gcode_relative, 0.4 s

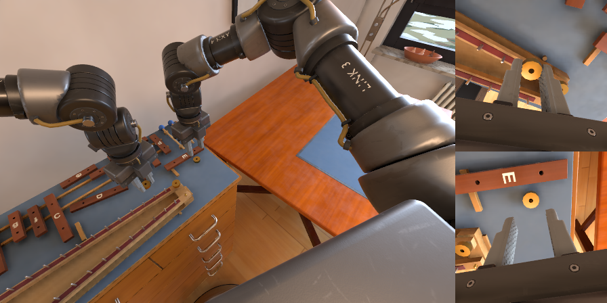R 563 -98 1032, -1 1 -100, 44 -90 -1, 36. L 476 69 1048, 0 -1 -100, 59 -81 0, 22. Base. Camera 121 -29 1522, 60 -25 -76, -39 -92 0

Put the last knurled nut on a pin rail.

T1 G91 G1 X3.0 Y3.0 Z-20.4 A-0.4 B0.0 C0.3 S36.2
T2 G91 G1 X0.0 Y0.0 Z0.0 A0.0 B0.0 C0.0 S0.1
